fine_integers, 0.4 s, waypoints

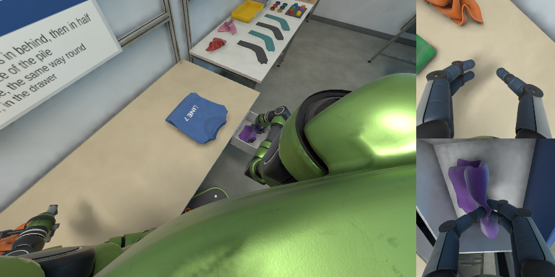R 381 -547 764, 0 0 -100, -85 -53 0, 0, tips 0 -7 141, 12 9 145, -12 10 146. L 314 540 967, 34 46 -82, 89 -43 12, 38, tips 0 28 145, 12 -27 146, -12 -27 146. Base. Head -26 63. Camera 89 -28 1595, 41 -20 -89, -43 -90 0
38123,-54707,76383,-27447,15227,-51,0,0,-716,14133,1151,894,14486,-1152,1018,14629,31398,53979,96736,-23515,-15403,-8252,3834,0,2833,14538,1152,-2695,14626,-1151,-2726,14625,0,0,0,-4491,10985

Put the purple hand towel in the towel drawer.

34582,-57031,72096,-27446,15271,-61,31,0,1701,12654,1152,-1278,13342,-1151,-1574,13244,31393,53979,96732,-23515,-15404,-8251,3829,0,2845,14536,1152,-2686,14632,-1152,-2693,14609,1,0,1,-4477,10985
